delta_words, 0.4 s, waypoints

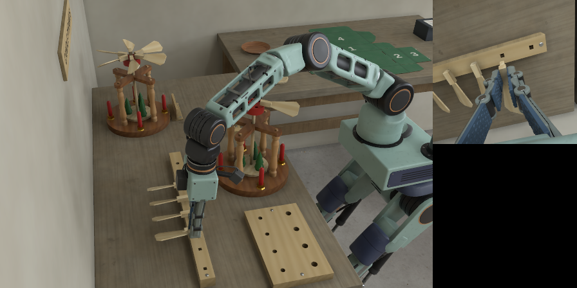R -56 791 780, -11 99 -2, 20 0 -98, 11. Base. Camera 900, 0 58 82, 100 1 0

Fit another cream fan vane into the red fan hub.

R right 19 up 101 away 38 cw 26 close 11 B500500500
